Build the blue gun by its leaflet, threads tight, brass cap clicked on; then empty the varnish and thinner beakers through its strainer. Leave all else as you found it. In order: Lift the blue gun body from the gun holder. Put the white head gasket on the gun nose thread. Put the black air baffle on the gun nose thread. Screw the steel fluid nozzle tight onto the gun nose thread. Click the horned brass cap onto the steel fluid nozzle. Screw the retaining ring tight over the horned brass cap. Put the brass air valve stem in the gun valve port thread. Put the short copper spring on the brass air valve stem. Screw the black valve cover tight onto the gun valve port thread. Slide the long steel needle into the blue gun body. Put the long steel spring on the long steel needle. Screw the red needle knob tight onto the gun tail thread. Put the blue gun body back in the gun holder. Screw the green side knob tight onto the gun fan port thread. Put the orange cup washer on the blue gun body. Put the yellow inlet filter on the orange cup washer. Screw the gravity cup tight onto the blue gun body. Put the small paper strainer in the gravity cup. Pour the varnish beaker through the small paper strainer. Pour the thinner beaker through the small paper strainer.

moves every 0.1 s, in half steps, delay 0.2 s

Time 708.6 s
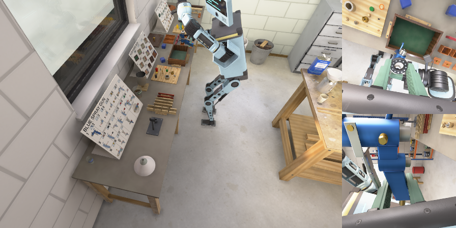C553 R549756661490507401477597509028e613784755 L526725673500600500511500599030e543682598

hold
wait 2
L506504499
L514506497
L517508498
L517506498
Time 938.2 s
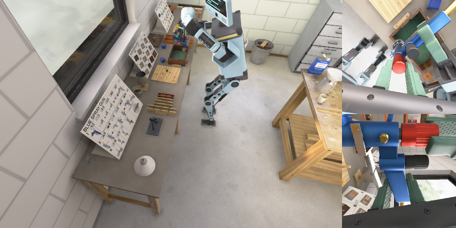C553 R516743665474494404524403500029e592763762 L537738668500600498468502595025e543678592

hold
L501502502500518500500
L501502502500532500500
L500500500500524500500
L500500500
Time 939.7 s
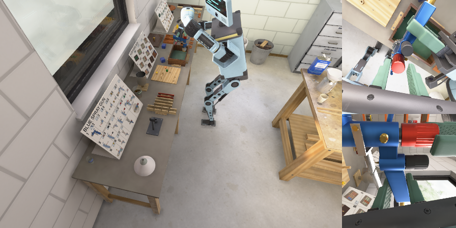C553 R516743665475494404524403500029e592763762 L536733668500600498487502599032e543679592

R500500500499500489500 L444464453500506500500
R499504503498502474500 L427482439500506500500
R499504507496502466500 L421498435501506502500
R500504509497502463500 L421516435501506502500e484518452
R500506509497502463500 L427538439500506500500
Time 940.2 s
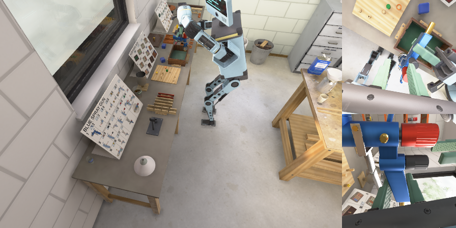C553 R515744666473496404510400501029e593760763 L521727655500600499491501600032e541679581

R500504509497504463500 L437560447500506500500
R498506510497504463500e506486511 L447578458
R500504509497504463500e503484510 L455590465498504501500
R500506509497504463500e502478512 L463596472500506500500
R500504509495506464500e502472512 L472600476501506502500
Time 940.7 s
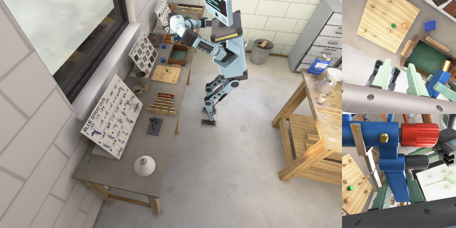C553 R515746668470504405476403504029e594755767 L504744642500600499496501600032e535690571

R499504507495506464500 L476602479501506502500
R499504507495506464500 L477602482500506500500e485546492
R500506509495506464500 L480604483500506500500e487546496
R500506509495506464500 L481602485501506502500e487552496
R500504509495508464500 L481604485501506502500e487556500
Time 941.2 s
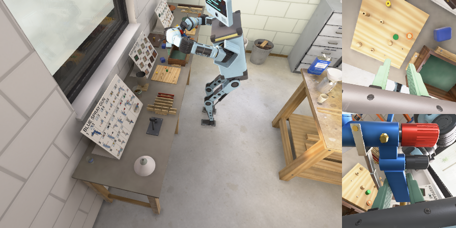C553 R515748671467510406447416510029e594748770 L498772636500600499503501600032e530703568

R500506509495508464500 L482606487500506500500e489554506
R500504509495508464500 L486594489501504502500
R501504511495508464500 L489582492501504502500
R500504509493510465500 L495564494
R500504509493510465500 L499544498
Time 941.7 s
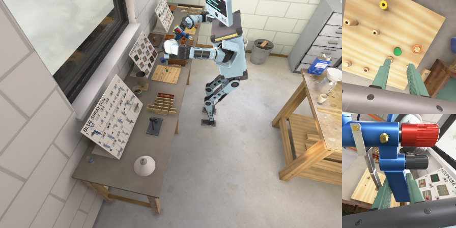C553 R515750673465518408424438518029e595741772 L494799633500600500508500600032e528718569

R500504509493510465500 L500524500
R500506509493510465500 L500508500
R500506509493512465500
R500504509493512465500
R501502506495508473500
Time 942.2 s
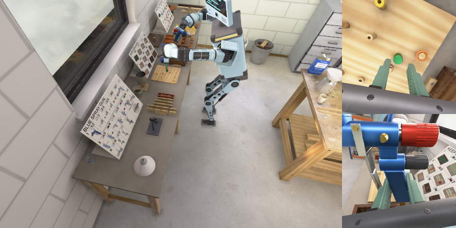C553 R515752676462525411410466529029e596734773 L494805633500600500508500600032e527722569

R502500504498504488500
L500500500
R500498500
R500498500497500499500
L500500500
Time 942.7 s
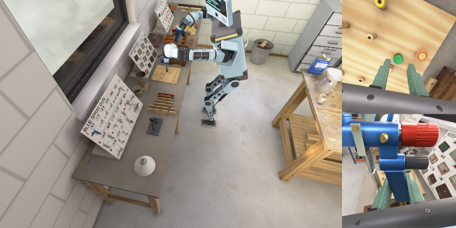C553 R515752676461528412408477533029e596732774 L493805633500600500508500600032e527722569

hold
L500506500
L502520499
L503530496
L501530497
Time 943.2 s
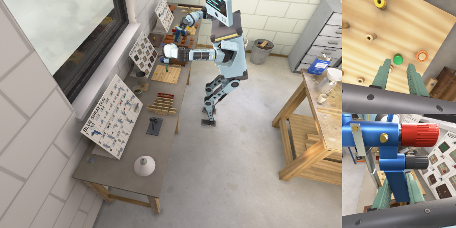C553 R515752676461527412408478533029e596732774 L494808633500600500508500600032e527723569

L502528499
L502526499e498510510
L500518500
L500508500
hold
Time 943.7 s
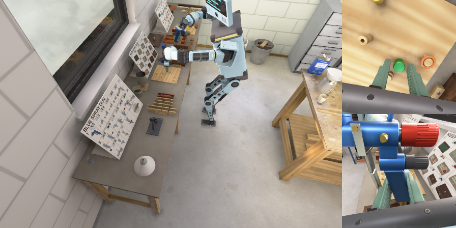C553 R515752676461527412408478533029e596732774 L494815633500600500508500600032e527726571

L500500500
hold
L500500500500502500491
hold
L500500500500500500491
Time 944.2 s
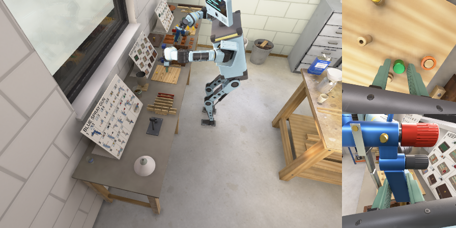C553 R515752676461527412408478533029e596732774 L494815633500600500508500600027e527727571

hold
L502498499500500500492
hold
L500490500500500500492
L500474500
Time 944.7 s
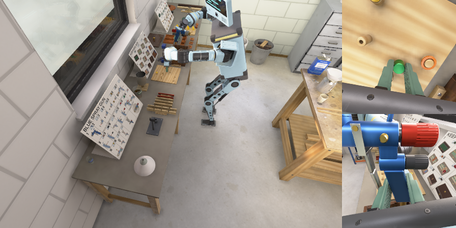C553 R515752676461527412408478533029e596732774 L494815633500600500509500600021e527727571

L502456490500500504500
L503444471500500509500
L504436451501500511500
L503428437504500512500e518444423
L505426427502500512500e526444416
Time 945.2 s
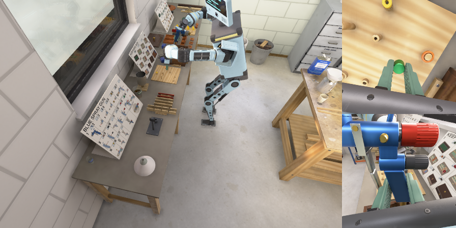C553 R515752677461527412408478533029e596732774 L494803627494600501509500600021e529718562

L506428425502500512500e533454415
L508430424502498512500e540456416
L507430422503498514500e546462415
L507430422501500515500
L507432422502500512500
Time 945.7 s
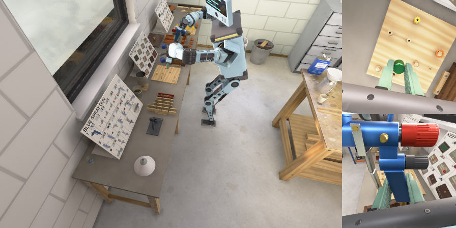C553 R515752676461527412408477533029e596732774 L495783607480598504508498600021e539705538

L505430423502500512500
L507432422503500514500
L506432420501500515500
L506434420501500515500e570502434
L507438427502500512500
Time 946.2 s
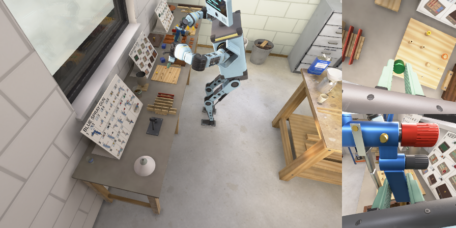C553 R515752676461527412408478533029e596732774 L497764585467594506509497600021e556704516

L506448438503500510500
L505460453502500508500
L502474470500500504500e523520479
L501486484499500503500
L501496493
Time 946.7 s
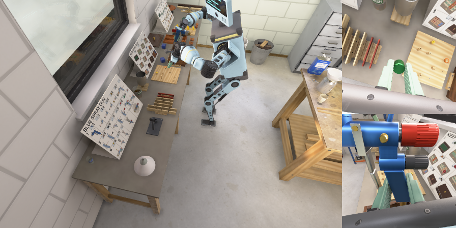C553 R515752676461527412408478533029e596732774 L498751570458591508509496599021e569707505

hold
hold
hold
hold
B500501500
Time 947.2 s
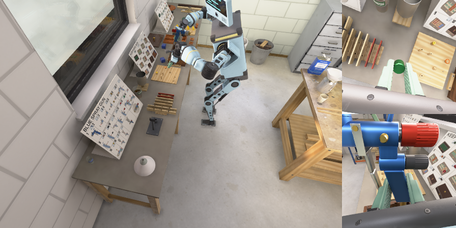C553 R515752676461527412408478533029e596732774 L498750569458590507509496600021e569708505

B500502500
B499504499
B499506499
B499507499
B499508499
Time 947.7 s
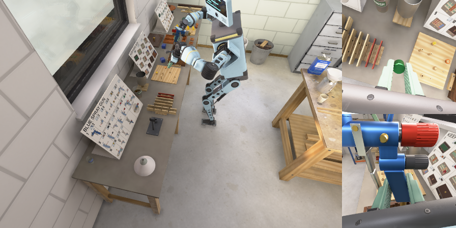C553 R515752675461527412409478534029e596732772 L498750568458590507509496600021e569708503

B499509499
L500500500 B499510498
B498512498
B498513498
B498514498
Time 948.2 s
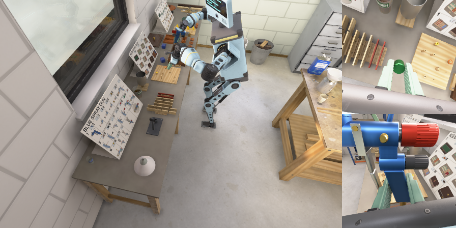C553 R515752671461527412409478534029e597732767 L497750564458590507510496599021e568708499

B498516498
B498517498
B498518497
B498519497
B497521497
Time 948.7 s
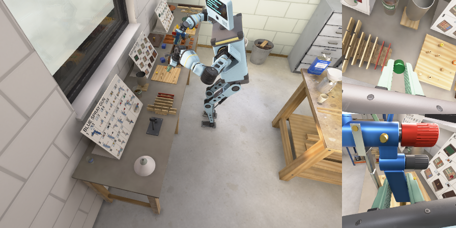C553 R514752662460527413409478535029e597732759 L496750555458590508511496599021e566708490

B497522497
B497523496
B497524496
B497525496
B496526496
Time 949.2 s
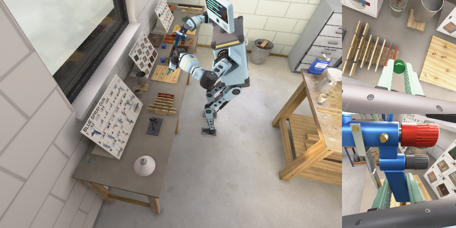C553 R514752652459527413409478536029e598732747 L494750545458590508512496599021e563708479

B496527496
B496528496
B497529496
B496530496
B496531495
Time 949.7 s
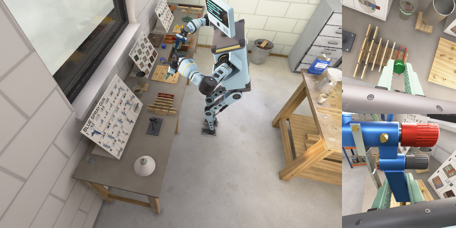C553 R514752639457527414410478537029e599732732 L492750532458590509514496599021e560708465

B496531495
B496532495
B496534495
B496534495
B495535495
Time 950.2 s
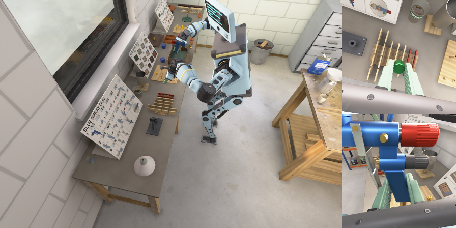C553 R513752624456527415411478539029e600732715 L489750518459590510515496599021e556708449

B495536495
B495536495
B495537494
B495538494
B495538494
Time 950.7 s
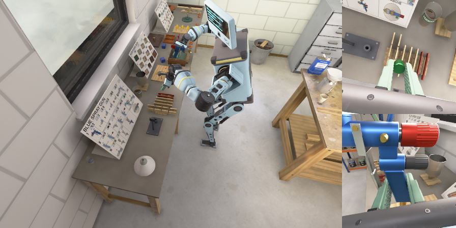C553 R512752606454527415412478541029e601732696 L486750501459590511517496598021e551708431

B495538495
B495539494
B495539494
B495540494
B495540494
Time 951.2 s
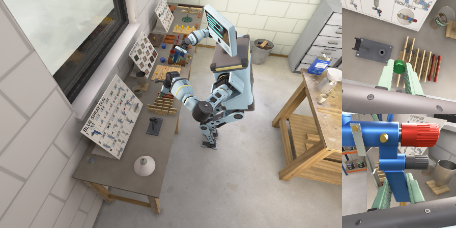C553 R510752587452527417413478543029e601732676 L482750483459590512520496598021e546708411

B495540494
B495540494
B495541494
B495541494
B495541494
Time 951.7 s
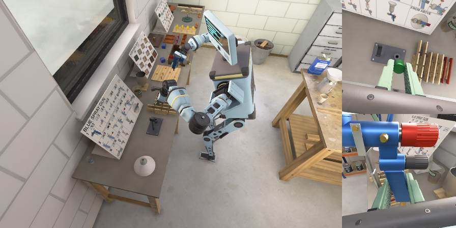C553 R507752568450527418414478545029e600732654 L477750464459590512522496598021e539708391

B495541494
B494542494
B494542494
B495542494
B495541494
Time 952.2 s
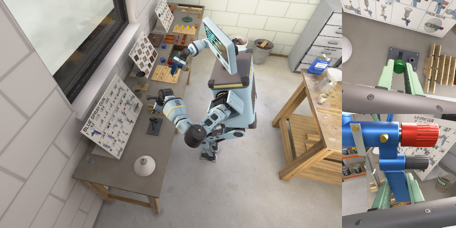C553 R504752548448527419415478547029e600732632 L472750445460590513524496597021e532708370

B495541494
B495541494
B495540494
B495540494
B495540494
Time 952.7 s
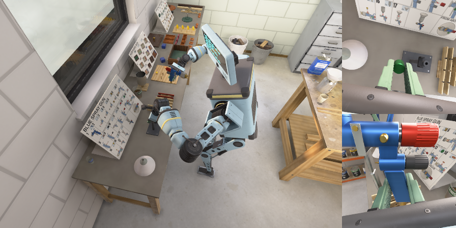C553 R501752529446527420416478549029e598732610 L466750426460590514526496596021e525708350

B495540494
B495539494
B495539494
B495538494
B495538494
